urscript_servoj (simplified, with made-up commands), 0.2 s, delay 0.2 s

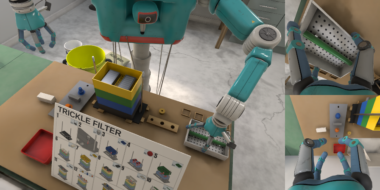R joints 74 96 -57 128 108 -91 27, 336 -363 336, 1 0 -100, 91 40 1, 44, tips 0 -29 123, 29 0 123, 0 28 123, -29 0 123. L joints 65 46 -80 71 -97 69 11, 533 291 56, 1 0 -100, 89 -46 1, 114, tips 0 64 124, 92 0 112, 0 -64 124, -90 0 113. Torso joints 481. Base. Camera 860 -15 702, -65 3 -76, -1 100 5
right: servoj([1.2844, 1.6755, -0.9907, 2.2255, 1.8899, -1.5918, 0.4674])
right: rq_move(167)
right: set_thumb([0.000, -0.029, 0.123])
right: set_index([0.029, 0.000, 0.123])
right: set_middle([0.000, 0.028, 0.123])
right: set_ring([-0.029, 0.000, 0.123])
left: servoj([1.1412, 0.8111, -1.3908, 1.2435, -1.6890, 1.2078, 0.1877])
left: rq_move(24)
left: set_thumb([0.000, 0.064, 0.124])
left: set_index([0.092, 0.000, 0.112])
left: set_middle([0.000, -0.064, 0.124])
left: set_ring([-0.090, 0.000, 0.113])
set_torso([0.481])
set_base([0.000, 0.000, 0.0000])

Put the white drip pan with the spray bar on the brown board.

right: set_thumb([0.000, -0.028, 0.123])
left: servoj([1.1403, 0.8113, -1.3912, 1.2459, -1.6902, 1.2055, 0.1908])
left: rq_move(6)
left: set_thumb([0.000, 0.069, 0.123])
left: set_index([0.093, 0.000, 0.112])
left: set_middle([0.000, -0.069, 0.124])
set_base([0.000, 0.000, 0.0001])
